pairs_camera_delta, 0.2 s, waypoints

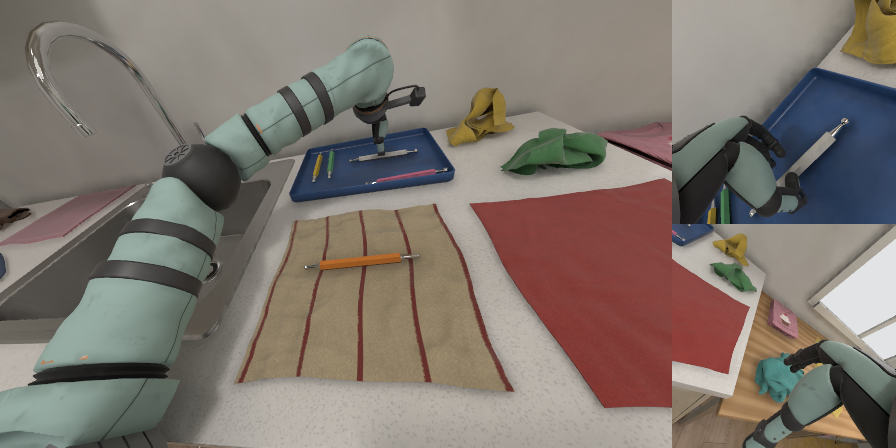R 407 23 -50, 21 75 63, 49 -64 60, 81, tips 13 -10 103, 18 89 104, 3 90 105. L 106 -168 523, 21 75 63, -11 66 -75, 12, tips 14 -22 91, 15 -57 92, 5 -36 62. Base. Head 32 20. Camera 1156, -21 -75 -63

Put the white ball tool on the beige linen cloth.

R: position x=+0 y=+0 z=+0 | L: position x=+2 y=+5 z=+4 grip=+1 thumb thumb_x=+0 thumb_y=+0 thumb_z=+0 middle middle_x=+0 middle_y=+0 middle_z=+0 | base forward=+0 left=+0 turn_left=+0.0 | head pan=-0.1 tilt=+0.1
